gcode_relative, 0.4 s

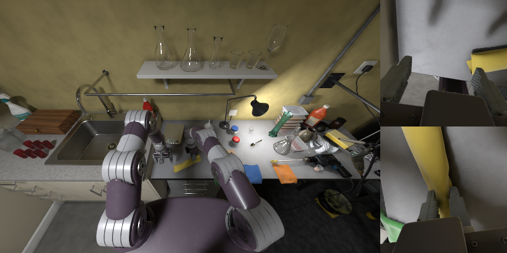R 479 -24 834, -27 -11 -96, 89 36 -29, 20. L 428 179 888, -10 0 -99, 1 -100 0, 92. Base. Head 0 48. Camera 23 1 1698, 67 0 -74, 0 -100 0

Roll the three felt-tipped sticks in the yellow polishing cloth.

T1 G91 G1 X4.2 Y1.1 Z-7.2 A0.8 B-2.4 C-0.1 S17.6
